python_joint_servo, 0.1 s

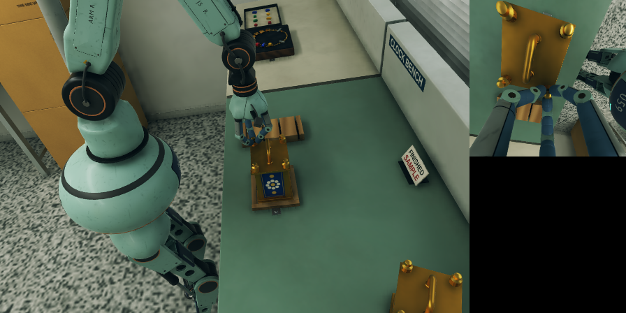R joints 20 18 134 2 25 -167, 322 -123 154, -1 0 -100, -81 58 1, 8, tips 0 -11 146, 10 6 146, -12 6 146. Torso joints 322. Base. Camera 121 -826 755, 15 73 -66, 93 -34 -17
arm.servo_j([0.357, 0.315, 2.333, 0.042, 0.439, -2.916])
arm.gripper.move(0.008)
arm.move_thumb(0.000, -0.011, 0.146)
arm.move_index(0.010, 0.006, 0.146)
arm.move_middle(-0.012, 0.006, 0.146)
torso.move(0.322)
base.move(0.000, 0.000, 0.000)

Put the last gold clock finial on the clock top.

arm.servo_j([0.357, 0.315, 2.333, 0.043, 0.440, -2.891])
arm.gripper.move(0.000)
arm.move_thumb(-0.001, -0.004, 0.142)
arm.move_index(-0.001, 0.002, 0.140)
arm.move_middle(0.001, 0.000, 0.139)
